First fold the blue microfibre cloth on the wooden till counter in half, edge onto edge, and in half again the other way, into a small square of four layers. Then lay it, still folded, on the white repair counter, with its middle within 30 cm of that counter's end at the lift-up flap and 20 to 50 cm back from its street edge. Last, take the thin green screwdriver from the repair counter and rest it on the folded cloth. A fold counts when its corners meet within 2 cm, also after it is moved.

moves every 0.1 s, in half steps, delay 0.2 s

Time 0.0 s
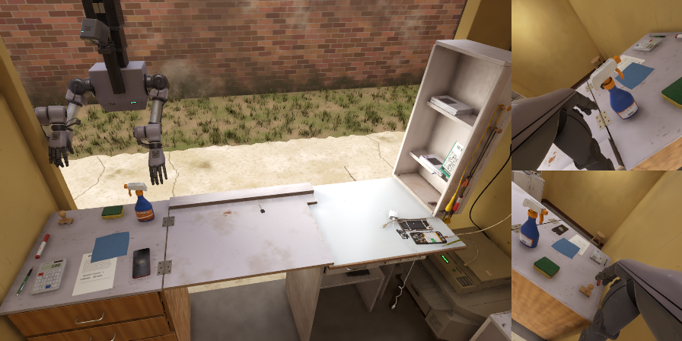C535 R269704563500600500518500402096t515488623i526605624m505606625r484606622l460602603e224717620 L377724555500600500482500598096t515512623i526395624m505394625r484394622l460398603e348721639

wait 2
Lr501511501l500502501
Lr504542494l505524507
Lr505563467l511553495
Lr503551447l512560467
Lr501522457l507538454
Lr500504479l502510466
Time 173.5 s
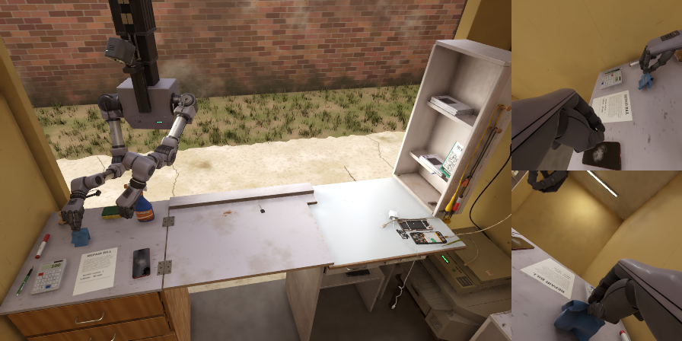C535 R300752491508581443512442419000t514538625i521551626m505550627r488543556l472540551e307745615 L370722482500600500569500573000t514457624i521447626m505449625r488459560l473461555e387705571

R494514538
R494514538
R493514536
R494514533
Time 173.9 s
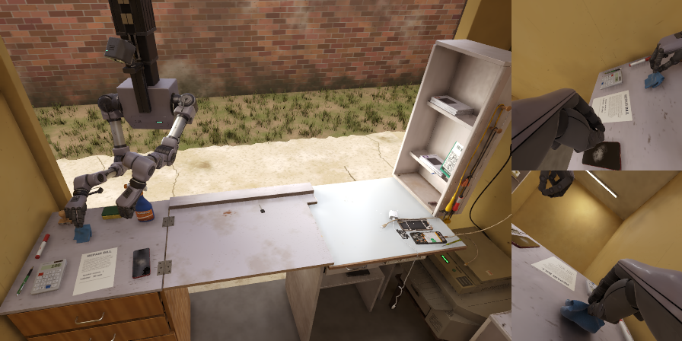C535 R298755500508581443512442420000t514538625i521551626m505550627r488543556l472540551e306749625 L370722482500600500569500573000t514457624i521447626m505449625r488459560l473461555e387705571

R494516533
R494518531
R494518531
R495518528502500499500
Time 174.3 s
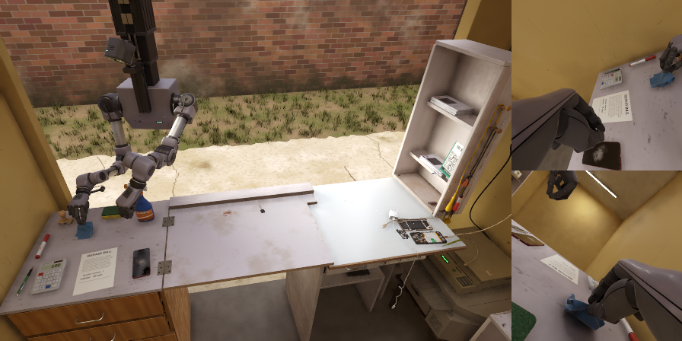C535 R297757507508581442512442420000t514538625i521551626m505550627r488543556l472540551e305750630 L370722482500600500569500573000t514457624i521447626m505449625r488459560l473461555e387705571

R496518525
R496516521503500501500
R496516521503500501500
R496514518
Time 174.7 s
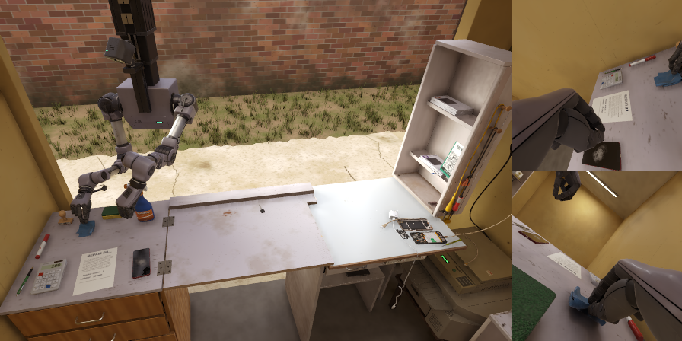C535 R296761513509582443512442419000t514538625i521551626m505550627r488543556l472540551e304752636 L370722482500600500569500573000t514457624i521447626m505449625r488459560l473461555e387705571

R498510513
hold
R500500500
hold
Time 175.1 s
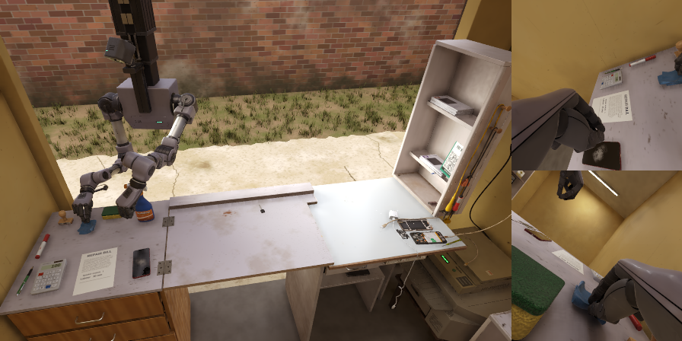C535 R295764516508582444512443418000t514538625i521551626m505550627r488543556l472540551e304752640 L370722482500600500569500573000t514457624i521447626m505449625r488459560l473461555e387705571

Rt503521492i499488495
R501498497t502514495i500494498m500495496r500499502l500499502
Rt501501498i501507500m500506498r500499505l501498505
R500496496t501492499i501513501m500514499r500498509l500499506
R501496497t501490500i501512499m500514500r500498508l500499505
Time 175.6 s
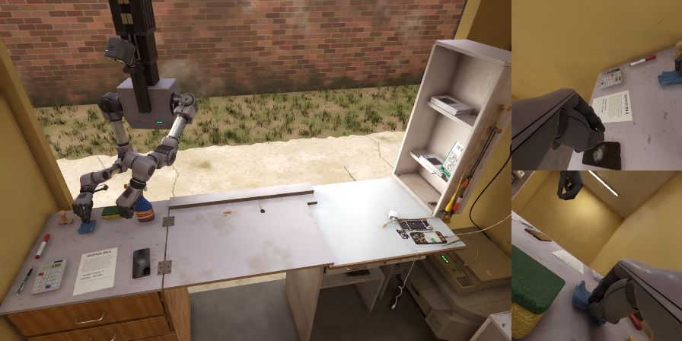C535 R295764516508582444512443418000t514538625i521552626m505550626r488542557l472540552e304752640 L370722482500600500569500573000t514457624i521447626m505449625r488459560l473461555e387705571

R501496497i501509499r500499505l500499504
R501498497t500496500i500503499m500503500
R501498497r500500501
R500498500
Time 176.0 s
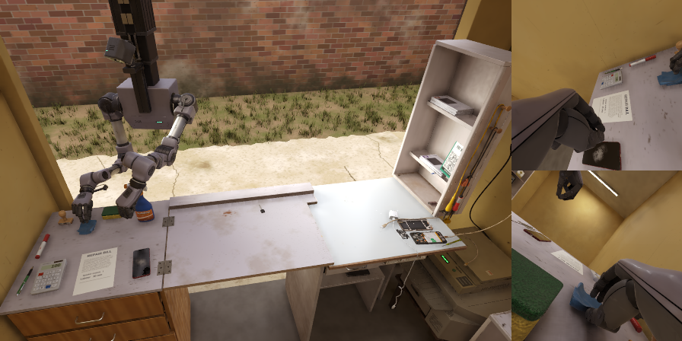C535 R296763515508582444512443418020t515529624i522565625m505565625r489540565l473538559e304752639 L370722482500600500569500573000t514457624i521447626m505449625r488459560l473461555e387705571

R499496507
R498494513
R496490514503496501500
R498486508508492502500
